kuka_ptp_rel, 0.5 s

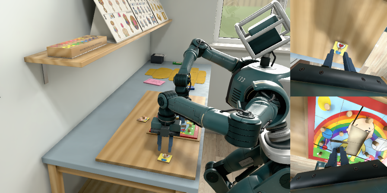R joints 113 3 -112 97 -63 69 54, 364 51 836, -8 -1 -100, 48 -87 -4, 11. L joints 116 72 -115 115 -83 86 -47, 395 337 849, 1 0 -100, -100 -4 -1, 30. Torso joints 256. Base. Camera 262 1169 1409, 24 -90 -38, -97 -26 2

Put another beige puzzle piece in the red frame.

R: PTP_REL {A1 0.14, A2 -0.92, A3 -0.92, A4 0.75, A5 -2.44, A6 -2.38, A7 1.93}
R: GRIP(0.0)
L: PTP_REL {A1 -0.17, A2 -0.04, A3 -0.06, A4 -0.06, A5 -0.09, A6 -0.17, A7 -0.03}
